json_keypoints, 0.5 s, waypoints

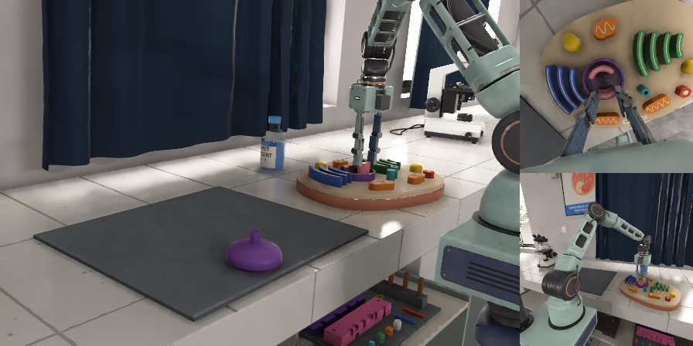R 484 -261 99, 0 0 -100, -26 -96 0, 37. Base. Camera -204 952 400, 63 -73 -25, -75 -66 5
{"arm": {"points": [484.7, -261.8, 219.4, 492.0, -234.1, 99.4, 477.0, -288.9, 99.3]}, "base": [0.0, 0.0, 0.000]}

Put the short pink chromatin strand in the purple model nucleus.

{"arm": {"points": [484.9, -261.2, 214.8, 491.0, -238.1, 94.9, 478.6, -283.8, 94.8]}, "base": [0.2, -0.2, 0.000]}
